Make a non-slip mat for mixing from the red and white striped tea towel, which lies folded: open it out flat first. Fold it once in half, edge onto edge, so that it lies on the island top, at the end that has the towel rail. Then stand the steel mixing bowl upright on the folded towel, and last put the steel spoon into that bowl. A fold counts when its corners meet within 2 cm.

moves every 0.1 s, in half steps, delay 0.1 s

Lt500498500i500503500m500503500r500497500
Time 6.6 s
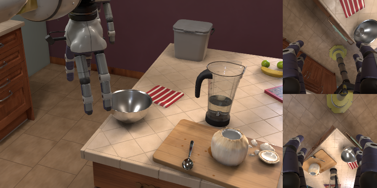C529 R459635493500600500459500591202t529383735i529616735m471616735r471384735e417545383 L450631625500600500541500409202t529616735i529384735m471384735r471616735e344552676

Lt500500499i500504501m500504501r500496501
Lt500478507i500518505m500518505r500482505
Lt500473508i500518505m500518505r500482505
Lt500473508i500518505m500518505r500482505
Lt500472505i500518503m500518503r500482503
Lt500472504i500518503m500518503r500482503
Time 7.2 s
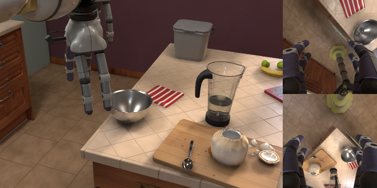C529 R459635493500600500459500591202t529383735i529616735m471616735r471384735e417545383 L450631625500600500541500409150t529583744i529407741m471407741r471593741e344552676

Lt500474502i500518502m500518502r500482502
Lt500482500i500518502m500518502r500482502
Lt500488499i500518501m500518501r500482501
Lt500491498i500518500m500518500r500482500
Lt500491497i500518500m500518500r500482500
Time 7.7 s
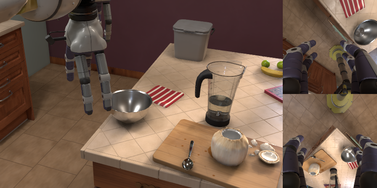C529 R459635493500600500459500591202t529383735i529616735m471616735r471384735e417545383 L450631625500600500541500409094t529553745i529433743m471433743r471567743e344552676

Lt500490496i500518499m500518499r500482499
Lt500490496i500518498m500518498r500482498
Lt500489495i500514498m500514498r500486498
L500500502t500489495i500510498m500510498r500490498
L501498506t500491495i500507497m500507497r500493497
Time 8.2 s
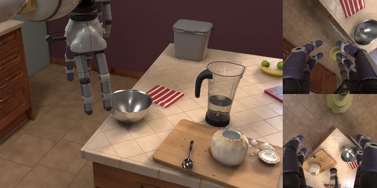C529 R459635493500600500459500591202t529383735i529616735m471616735r471384735e417545383 L451631625500600500541500409048t529534738i529460741m471460741r471540741e344552676

L500498508498498499500i500505497m500505497r500495497
L500498510497496497500i500505497m500505497r500495497
L499498515497496497500t500499500i500505497m500505497r500495497
L500496518497496497500i500506497m500506497r500494497
L501496522497496497500
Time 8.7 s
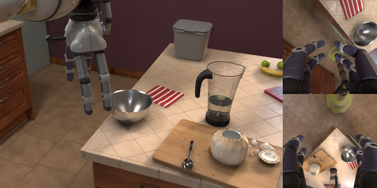C529 R459635493500600500459500591202t529383735i529616735m471616735r471384735e417545383 L451630628502600498543497410035t529529735i529468736m471468736r471532736e342554678

L502496524497494497500e482506509
L500496527497494497500
L501494529497492495500
L500496533495492495500
L501496537494492493500e474522519
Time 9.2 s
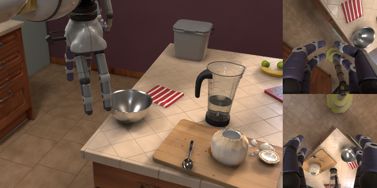C529 R459635493500600500459500591202t529383735i529616735m471616735r471384735e417545383 L451629636507600493549491413031t529528735i529471735m471471735r471529735e336559683

L503498536494492493500e471520517
L501498537494492493500e474524519
L500500541494490493500e474530521
L500502543492490494500e473534523
L500504543492490494500e475536523
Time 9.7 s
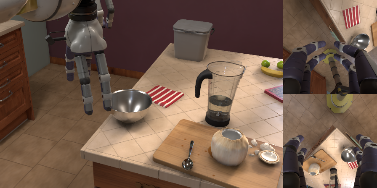C529 R459635493500600500459500591202t529383735i529616735m471616735r471384735e417545383 L452629647514598487556481419031t529528735i529471735m471471735r471529735e328567689

L502504543492490492500e475538523
L502506543492490492500e475540523
L504508542492490492500e477542522
L505512544490490492500e479548522
L504516542490490492500e480550521
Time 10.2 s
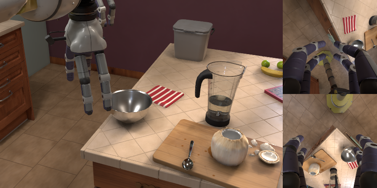C529 R459635493500600500459500591202t529383735i529616735m471616735r471384735e417545383 L453630658523595479561469427031t529528735i529471735m471471735r471529735e321580696

L506518540490490492500
L509518537488490493500
L512522534488490493500e490558519
L514526532488492495500e492556516
L515528529488492493500e496558515
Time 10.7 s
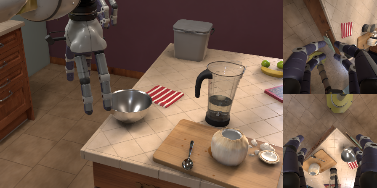C529 R459635493500600500459500591202t529383735i529616735m471616735r471384735e417545383 L456636668532590470564456437031t529528735i529471735m471471735r471529735e318597702

L521530526488492493500e499562515
L523532519488494493500e505566513
L526534514486494495500e509570512
L527534510486494495500e513566509
L530536505486494495500e520562507
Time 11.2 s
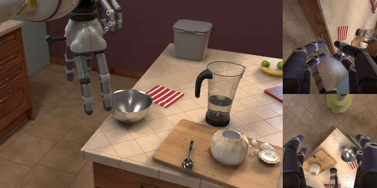C529 R459635493500600500459500591202t529383735i529616735m471616735r471384735e417545383 L462643672539583461565445447031t529528735i529471735m471471735r471529735e319612705

L531542499487496497500e524564506
L532542494487498499500
L530546489488498503500e531562501
L529546483489498505500e535558500
L532546478489500505500e540552496
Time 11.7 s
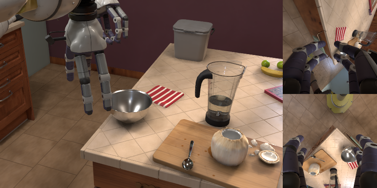C529 R459635493500600500459500591202t529383735i529616735m471616735r471384735e417545383 L471656670540577450566438457031t529528735i529471735m471471735r471529735e328633706

L534544471489502505500e542550494
L537542466489502505500e550544492
L538540460491504504500e551542490
L540536453491506504500e554540487
L543532448493504506500e556536484
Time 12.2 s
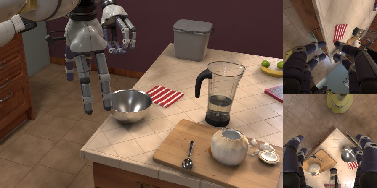C529 R459635493500600500459500591202t529383735i529616735m471616735r471384735e417545383 L480666661535573441567437461031t529528735i529471735m471471735r471529735e339644704

L544530444495506505500e562528483
L545528438495506505500e561526481
L544522436495506505500e559522479
L544518434497508503500e563514479
L541514432497508503500e562510477
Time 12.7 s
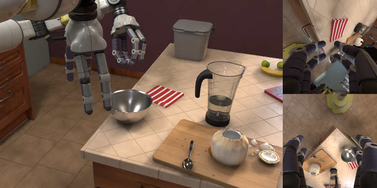C529 R459635493500600500459500591202t529383735i529616735m471616735r471384735e417545383 L493674642526571435568439460031t529528735i529471735m471471735r471529735e360653698

L542510426499508504500e564506474
L542508426501508504500e564498474
L538506429501508504500e563496472
L535504434503508503500e563494470
L533506441505508505500e557486472
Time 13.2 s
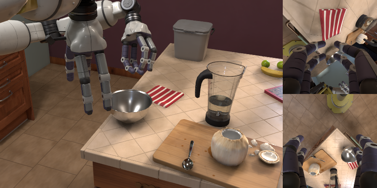C529 R459635493500600500459500591202t529383735i529616735m471616735r471384735e417545384 L503676624517572433568442455031t529528735i529471735m471471735r471529735e375653691

L530510447510506506500e555480472
L529512458512504507500e549482472
L527512467514502507500e545474475
L524514473516500506500e545474475
L524512480518500506500e537472476
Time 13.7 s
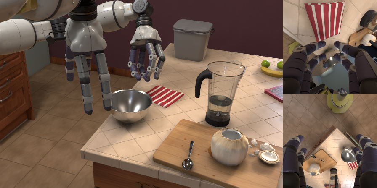C529 R459635493500600500459500591202t529383735i529616735m471616735r471384735e417545383 L510679612508580440569452446031t529528735i529471735m471471735r471529735e391648682

L523508484520500505500e539470474
L521504487520500505500e537464475
L520504489520498505500e535466475
L520500491519498504500e533466475
L519498495519500504500e533464474
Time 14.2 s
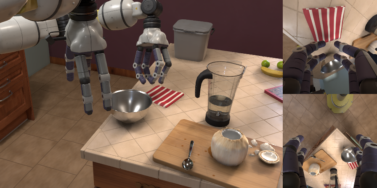C529 R459635493500600500459500591202t529383735i529616735m471616735r471384735e417545383 L516682609503589454572467439031t529528735i529471735m471471735r471529735e402640675

L518494498519498504500e531464474
Re500502498 L516492500519498502500e525462477
L515492503519498502500e524466480
Re499500496 L515488503519498502500e521464478
L515486503517498502500e521464476
